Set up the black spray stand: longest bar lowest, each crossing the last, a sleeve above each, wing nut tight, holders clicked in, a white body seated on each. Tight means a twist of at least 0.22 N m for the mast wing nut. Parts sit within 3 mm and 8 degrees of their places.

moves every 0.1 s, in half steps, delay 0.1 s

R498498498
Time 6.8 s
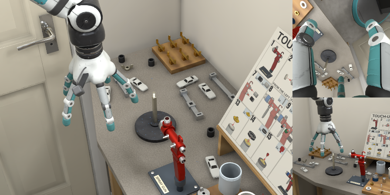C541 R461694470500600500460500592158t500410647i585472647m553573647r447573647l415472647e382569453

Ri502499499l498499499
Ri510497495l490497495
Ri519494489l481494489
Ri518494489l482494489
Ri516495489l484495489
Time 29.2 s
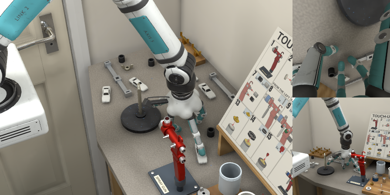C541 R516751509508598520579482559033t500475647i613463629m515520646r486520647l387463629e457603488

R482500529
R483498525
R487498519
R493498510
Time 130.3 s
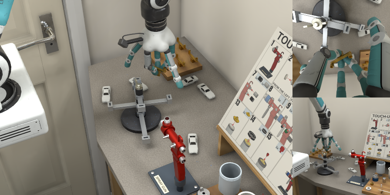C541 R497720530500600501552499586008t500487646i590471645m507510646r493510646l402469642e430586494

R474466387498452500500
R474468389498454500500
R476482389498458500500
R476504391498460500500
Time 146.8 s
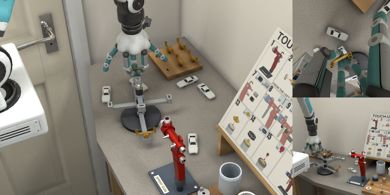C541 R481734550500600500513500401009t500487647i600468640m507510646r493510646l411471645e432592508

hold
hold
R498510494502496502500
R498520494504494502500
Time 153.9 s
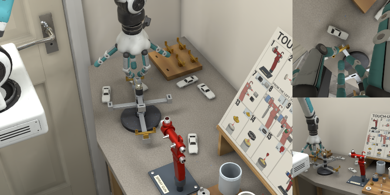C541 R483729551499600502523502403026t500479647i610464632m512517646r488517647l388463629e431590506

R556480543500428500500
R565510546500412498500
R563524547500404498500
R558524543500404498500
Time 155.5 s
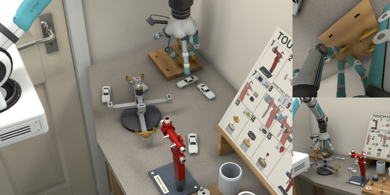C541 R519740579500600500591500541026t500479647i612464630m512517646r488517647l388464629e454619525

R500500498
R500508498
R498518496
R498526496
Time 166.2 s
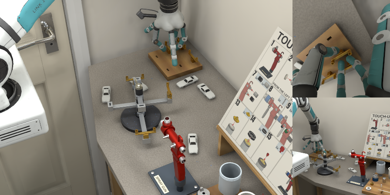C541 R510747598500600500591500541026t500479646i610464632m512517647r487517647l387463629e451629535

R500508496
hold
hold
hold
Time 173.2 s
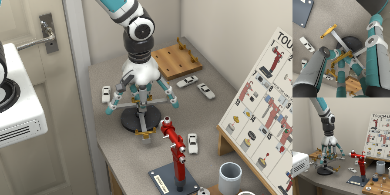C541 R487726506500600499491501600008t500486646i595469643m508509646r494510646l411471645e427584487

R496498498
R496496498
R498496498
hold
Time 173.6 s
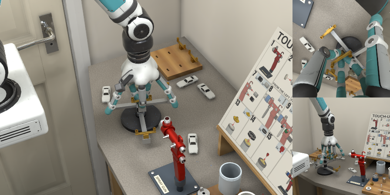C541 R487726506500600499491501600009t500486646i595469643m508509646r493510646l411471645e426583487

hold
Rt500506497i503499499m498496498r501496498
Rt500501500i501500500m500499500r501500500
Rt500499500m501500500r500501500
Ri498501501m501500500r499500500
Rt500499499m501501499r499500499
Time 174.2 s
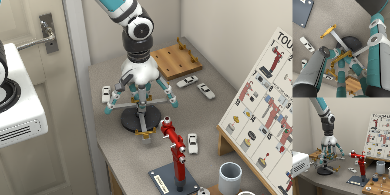C541 R487725506500600499491501600012t500484647i595469643m509510647r493511647l411471645e426583487

Ri499500500m501501499r498501499l498499499
Rt500495499i505498497m504505499r496505499l494498497
Rt500494500i511496493m504506500r496506500l487496492
Rt500496501i512496492l483494489
Ri510497492m501503501l487496491
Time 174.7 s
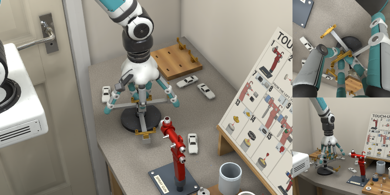C541 R487725506500600499491501600023t500479646i601467639m512515646r489515646l402469641e426583487

Rt500501500i508498493r499501501l489496492
Ri506498494l493498494
R498492498i505498496
R498484498
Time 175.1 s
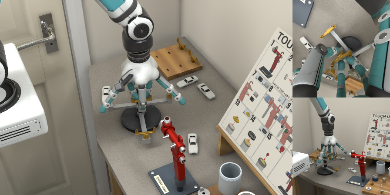C541 R487725506500600499491501600025t500479647i610464631m512517647r488517647l389464631e425583486

R498468498
R500446498
R509442514500506500500
R522456541500514502500
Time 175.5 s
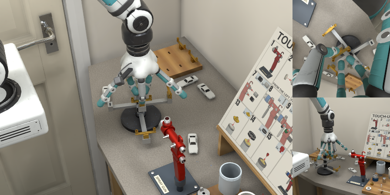C541 R487716506500600499491501600025t500479647i613463629m512517647r488517647l388464630e419581485

R538482568500524502500
R549512585500532500500
R553532595500540500500
R553536595502546500500
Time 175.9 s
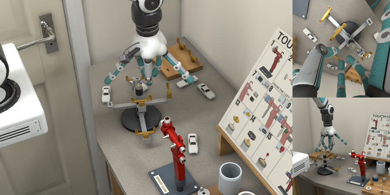C541 R496715522499600499512501599025t500479647i613463629m512517647r488517647l388464630e429585493

R551536595502550498500
R551536593502554498500
R551536593502554498500
R553536595502554498500
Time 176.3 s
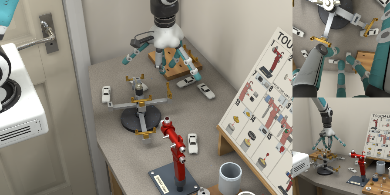C541 R507723543499600499548502587025t500479647i613463629m512517647r488517647l388464630e442596506

R553536595502554498500
R551536593502550498500
R551536591502546498500
R551534589504542498500
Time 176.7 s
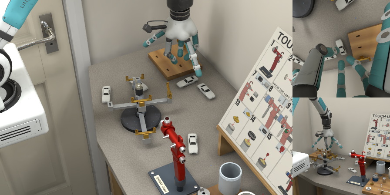C541 R519732565499600499578501563025t500479647i613463629m512517647r488517647l388464630e452612518

R544530580504532498500
R536526564502522498500
R527520545502516498500
R513514523502508500500
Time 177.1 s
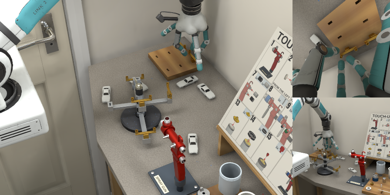C541 R528738581500600499590501544025t500479647i613463629m512517647r488517647l388464630e458627527

R504508508
R502504500
hold
hold
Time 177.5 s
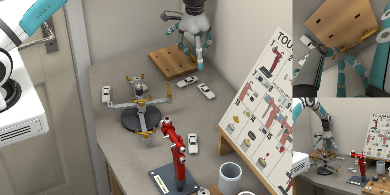C541 R529740584500600500591500542025t500479647i613463629m512517647r488517647l388464630e459630527

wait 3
R500496498
hold
hold
R498498496
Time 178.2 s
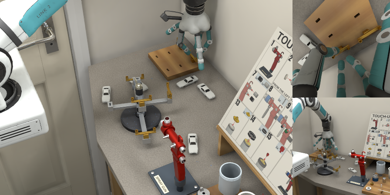C541 R529740584500600500591500542025t500479647i613463629m512517647r488517647l388464630e459630527

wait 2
R500506498
R500516498500502500500
R500526496
R498530496
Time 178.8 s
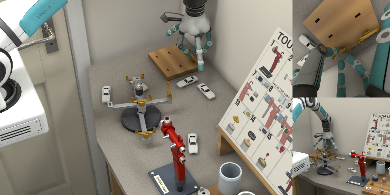C541 R530743584500600500591500541025t500479647i613463629m512517647r488517647l388464630e460632528

R498526496
R498518498
hold
R500500498
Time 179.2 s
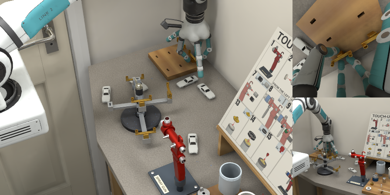C541 R530748583499600500591501541025t500479647i613463629m512517647r488517647l388464630e460634528

hold
hold
Rt500502500m499498500r501498500
Rt500505500m497496500r503495500
Rt500505500m497496500
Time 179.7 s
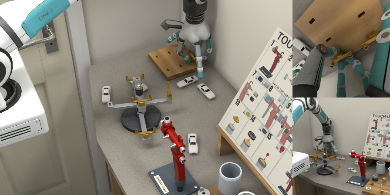C541 R530748584500600500591500541022t500482647i613463629m511515647r489516647l388464630e461634528

Rt500505500m496495500r503495500
Rt500505500m496495500r504495500
Rt500505500m496495500r504495500
Rt500501499m499498499r502498499
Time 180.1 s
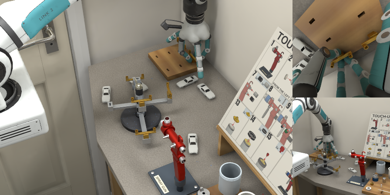C541 R530748584500600500591500541011t500486648i613463629m508511648r492511648l388464630e460634528

Rt500505497i499501501m497496497r503496497l501500501
Rt500509494i494502505m495493494r505493494l505501504
Rt500512493m494491494r506491494l506502505
R498496498i494502505l506502505
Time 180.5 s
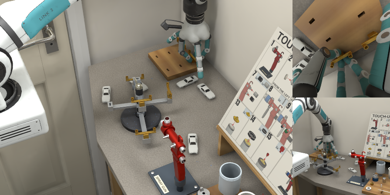C541 R530749584500600500591500541009t500487647i608465633m507510647r493510647l392465633e461634528

R498488498i494502505l506502505
R498478496i494502505r505492495l506502505
R496464494500506498500i494502504l506502504
R491452488500514500500i494502504l506502504
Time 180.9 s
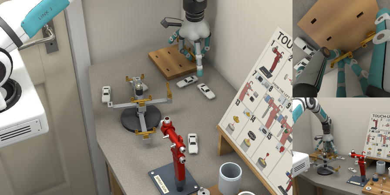C541 R529744583500600500592500539009t500487646i602467638m507510647r493510647l398467639e459631528

R477442475500530500500i494502504l505502503
R460442456500546500500i493502504m495492495l506502504
R445448439500562500500
R436458429500574502500i495502502r504491495l504501502
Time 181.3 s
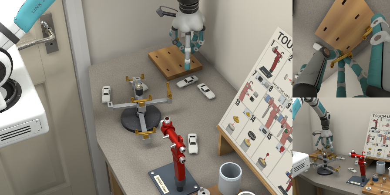C541 R521733575501600500600499507009t500487646i594469643m507510647r493510647l405469643e453615522

R434466430500580502500i496502502l501500501
R436470431500582500500
R438472431500582500500
R438470433500584502500i498500501m496491495l497499498
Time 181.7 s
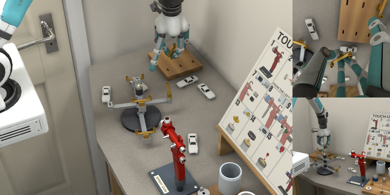C541 R507726560501600501585500448009t500487646i590471645m507510647r493510647l405469644e443600512

R436470431498584502500
R434470430498580502500
R434470430500574502500
R438470431500568500500l501500500
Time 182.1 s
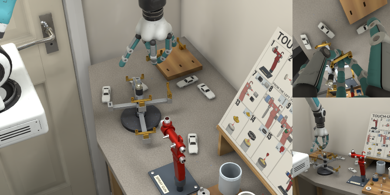C541 R493720545500600501540500408009t500487646i589471645m507510647r493510647l403468642e431589502

R447476441498552500500
R455482452498536502500
R472492469500520502500l503501502
R485500483500508500500
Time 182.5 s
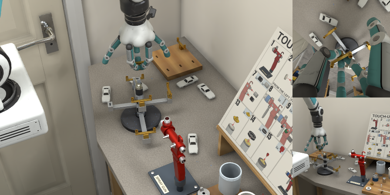C541 R484717535500600501511500401009t500487646i589471645m507510647r493510647l405469642e422583495

hold
hold
R500498498500500502500
hold
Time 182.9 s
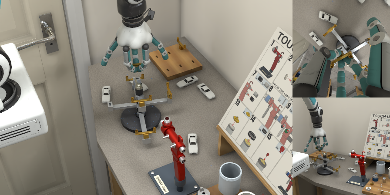C541 R483717535500600500510500401009t500487646i589471645m507510647r493510647l407470644e422583494

hold
R496510494502496500500
R496520492506494500500
R498522492504494500500
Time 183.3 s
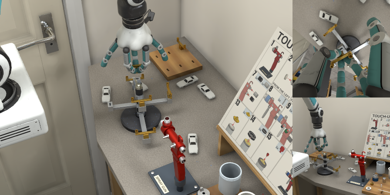C541 R483720534500600502513502401009t500487646i589471645m507510647r493510647l407470644e423584495

R498518496502498500500
R498512498m497491496r503491495l499500499
R498508498
R498508496
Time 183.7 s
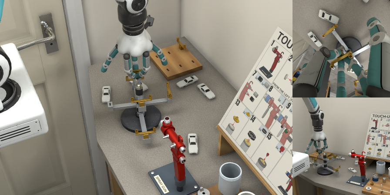C541 R483723534500600503513503401009t500487646i589471645m507510647r493510647l407470644e425585496

R498508496m497491495l502501501
hold
hold
hold
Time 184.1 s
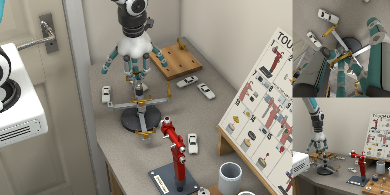C541 R483724534500600503513503401009t500487646i589471645m507510647r493509647l408470644e426585496

R498506498
R498510498
R500512498
R498512498
R496510498
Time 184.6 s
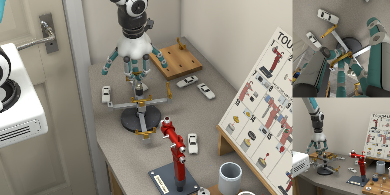C541 R483725534500600503513503401008t500487646i589471645m507509647r493509646l408470644e427586497

R494506496
R492504496
R490504497
hold
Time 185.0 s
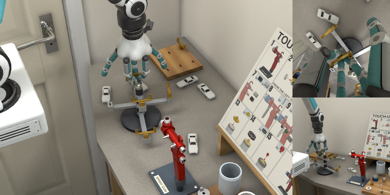C541 R482726534500600503513503401008t500487646i589471645m508509647r493510646l408470644e427585497

hold
R498502498
R502498498t500512493r501491495l502500500
R502496498
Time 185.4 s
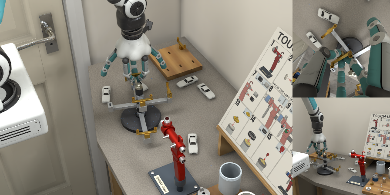C541 R482726534500600503513503401008t500487646i589471645m508509647r493510646l409470644e427585497

R502496498
hold
R500496498
hold
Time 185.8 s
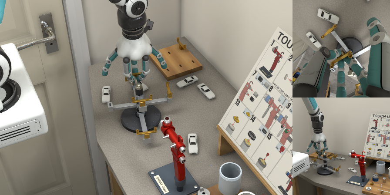C541 R482726534500600503514503401009t500487646i589471645m507510647r492510646l411471644e427585497

hold
Rt500506497m499495498r501495498
Rt500501500m500499500r501500500
Rt500499500m500501500r500501500
Rm501500499r499500499
Rt500499499m501500499r499500499
Ri502500499m502501499r499501499l499500499
Rt500495500i503499499m504505500r497504500l497499499
Rt500494500i512496493m505506500r496505500l489497494
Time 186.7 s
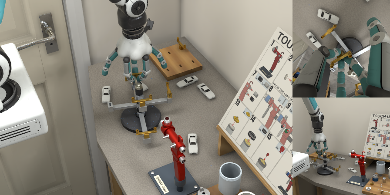C541 R483725534500600503513503401014t500484646i590471645m509512646r491512646l410470644e427585497

Rt500496500i515495491m503505500l484495490
Ri514496491l485495490
Ri512496491l488496491
Ri508497493l492498494
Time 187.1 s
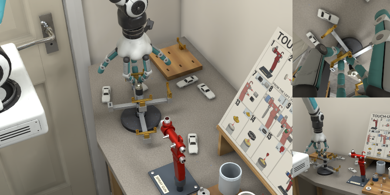C541 R482725534500600503513503401025t500479647i605466636m512517646r488516646l394465635e427585497

R498492498i505498495l495499496
R498482498i503499497l497499498
R500464496
R500444496
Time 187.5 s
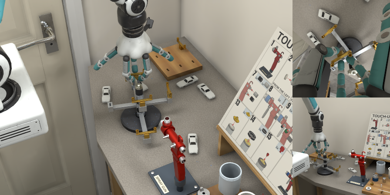C541 R482723534500600503514503401026t500479647i612463630m512517646r487517646l387463629e424584495

R509442516500490500500
R525460547500474500500l499500499
R542490574500454500500
R553520589500438498500
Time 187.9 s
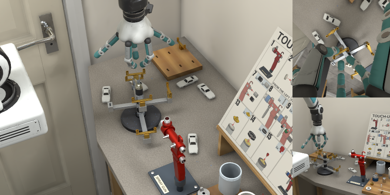C541 R486713541500600503527503404026t500479647i612463629m512517646r487517646l388464630e425585497

R555538595500424498500
R553542595500416498500l498499498
R553542595500410498500
R553542595502406498500
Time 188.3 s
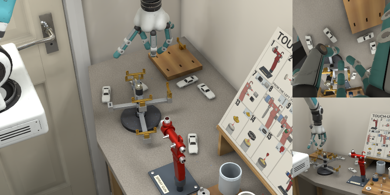C541 R498721562499600501576501435026t500479647i612463629m512517646r487517646l388464630e438597513

R553542595502408498500
R553540593502410496500
R553540593502416498500
R551538589500428498500
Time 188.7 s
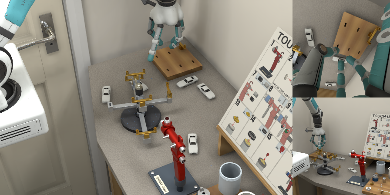C541 R510730584500600500600500499026t500479647i612463629m512517646r487517646l387463629e449615527

R544536578500442498500
R536528564502458498500
R527520545502474498500
R513516523502486500500
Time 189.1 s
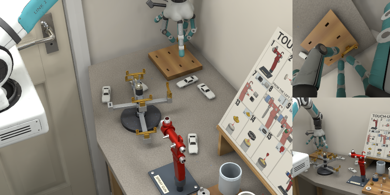C541 R520738600500600499592500538026t500479647i612463629m512517646r487517646l387463629e454634535

R505510510
hold
R500498498
hold
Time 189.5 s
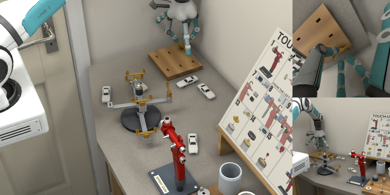C541 R521740603500600500591500542026t500479647i612463629m512517646r487517646l387463629e455637536

hold
R498506496
R498516496
R500526498
R500530498500502498500
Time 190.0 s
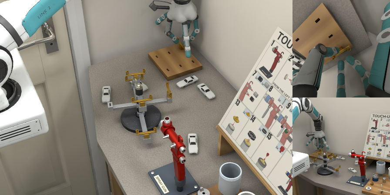C541 R521743603500600500591500542026t500479647i612463629m512517646r487517646l387463629e455639537

R498528496
R498518498
hold
hold
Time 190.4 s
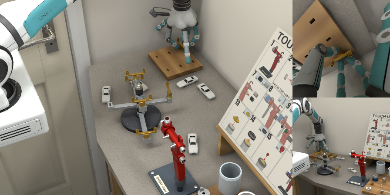C541 R521748603500600500591500541026t500479647i612463629m512517646r487517646l387463629e456641537

hold
R500498496t500503500m499498500r502498500
Rt500505500m498496500r503497500
Rt500505500
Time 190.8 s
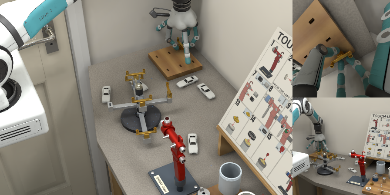C541 R521749603500600500591500541022t500482647i612463629m511516646r489515646l387463629e456641537

Rt500505500m497496500r503497500
Rt500505500m497496500r503496500
Rt500505500
Rt500499500m497496500r503496500
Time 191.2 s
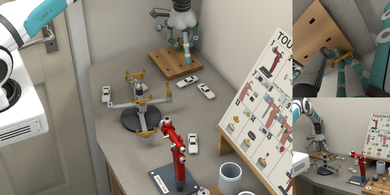C541 R521748603500600500591500541012t500487647i612463629m509512647r492512647l387463629e456641537

Rt500503498m499498499r501498499l501500500
Rt500508496i497501503m497495497r503496497l502501502
Rt500513493i494502505m495494495r504494495l505502505
R498492498i494502505m495493495r505493495l506502505
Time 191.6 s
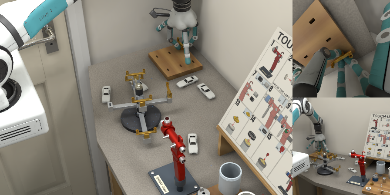C541 R521749603500600500591500541010t500487647i610464632m508511647r493511646l391464632e456641537

R498484498i494502505m495492495r505492495l507502506
R496472492t500511494i494502505l506502505
R493462482i494502505
R486454463500502500500i494502504m496492495l503501502
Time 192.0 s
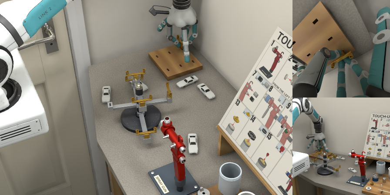C541 R520744601501600500591500541009t500488646i603466638m507511646r493511646l398467639e455636536

R477450439500504500500i494502504r504491495
R467446420500504500500
R463442408500506502500i495502503
R463440404500508502500
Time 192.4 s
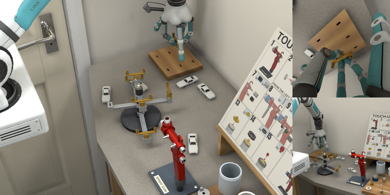C541 R514733585501600500593499538009t500488647i597468642m507511646r493511646l403468642e450616526

R463440404500508500500
R461442404500508500500i497501501
R461442404498508502500
R459442404498510502500i497501501
